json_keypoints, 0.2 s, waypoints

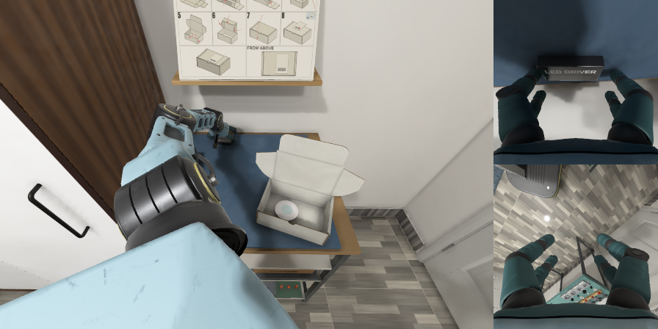R 369 -210 319, 7 2 -100, 96 28 7, 59, tips 18 -37 131, 19 38 131, -19 38 131, -19 -37 131. L 346 820 38, 34 48 -81, -81 59 1, 96, tips 18 56 131, 19 -56 131, -19 -56 131, -19 56 131. Base. Head 63 46. Camera 89 73 650, 31 62 -72, 89 -46 0
{"right": {"points": [360.9, -211.6, 438.6, 331.6, -220.8, 316.1, 407.0, -198.8, 321.7], "thumb": [18.2, -37.5, 131.1], "index": [18.6, 37.5, 131.0], "middle": [-18.6, 37.6, 130.6], "ring": [-18.6, -37.4, 131.0]}, "left": {"points": [305.3, 762.6, 135.4, 299.5, 854.0, 38.5, 393.4, 785.5, 37.9], "thumb": [18.3, 56.3, 130.9], "index": [18.6, -56.2, 131.0], "middle": [-18.6, -56.4, 130.9], "ring": [-18.6, 56.1, 130.9]}, "base": [0.0, 0.0, 0.000], "head": [1.098, 0.803]}

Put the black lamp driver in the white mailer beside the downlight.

{"right": {"points": [361.1, -211.7, 438.6, 331.7, -220.6, 316.1, 407.2, -198.6, 321.7], "thumb": [18.2, -37.6, 131.1], "index": [18.6, 37.7, 131.0], "middle": [-18.6, 38.4, 130.4], "ring": [-18.6, -37.8, 131.1]}, "left": {"points": [305.5, 762.5, 135.1, 308.2, 847.7, 38.2, 385.1, 791.5, 37.7], "thumb": [18.2, 43.3, 130.9], "index": [18.6, -44.2, 131.0], "middle": [-18.6, -44.4, 130.9], "ring": [-18.6, 43.1, 130.9]}, "base": [0.0, 0.1, 0.000]}
